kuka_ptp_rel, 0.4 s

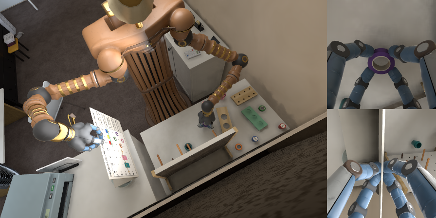R joints 96 104 -60 111 127 -106 -14, 440 -496 1351, 1 21 -98, 75 65 15, 3, tips 0 -10 178, 12 0 178, 1 12 178, -11 0 178. L joints 54 64 -109 122 54 -87 -12, 524 147 812, 7 -2 -100, -8 100 -3, 44, tips 0 31 179, 32 0 179, 0 -33 179, -32 0 178. Torso joints 354. Base. Camera 854 -187 2141, -43 7 -90, 48 86 -17

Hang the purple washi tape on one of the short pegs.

R: PTP_REL {A1 -0.07, A2 0.00, A3 -0.06, A4 -0.06, A5 -0.04, A6 0.00, A7 -0.01}
R: GRIP(0.0)
L: PTP_REL {A1 -3.86, A2 -4.46, A3 -1.46, A4 8.51, A5 -20.36, A6 -1.08, A7 14.08}
L: GRIP(29.3)
